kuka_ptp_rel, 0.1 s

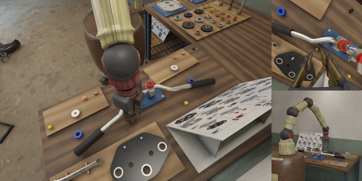R joints 14 18 33 90 0 39 -51, 575 -138 927, 0 0 -100, -60 80 0, 32. Torso joints 252. Camera 807 -197 1422, -54 20 -82, 43 90 -7

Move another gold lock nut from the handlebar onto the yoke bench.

PTP_REL {A1 0.07, A2 0.49, A3 0.14, A4 -0.29, A5 0.09, A6 -0.26, A7 7.65}
